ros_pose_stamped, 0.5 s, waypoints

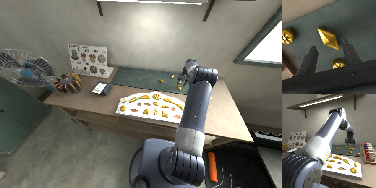R 690 -83 60, 0 0 -100, 6 100 0, 48. Base. Camera 16 168 707, 60 12 -79, 19 -98 0
pose: {position: {x: 0.6904, y: -0.0830, z: 0.0602}, orientation: {x: -0.032, y: -0.999, z: 0.001, w: 0.000}}
gripper: {position: 0.0482}
base: {forward: 0.0000, left: 0.0000, turn_left: 0.000}

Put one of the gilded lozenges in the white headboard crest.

pose: {position: {x: 0.6903, y: -0.0822, z: 0.0302}, orientation: {x: -0.029, y: -1.000, z: 0.001, w: -0.001}}
gripper: {position: 0.0452}
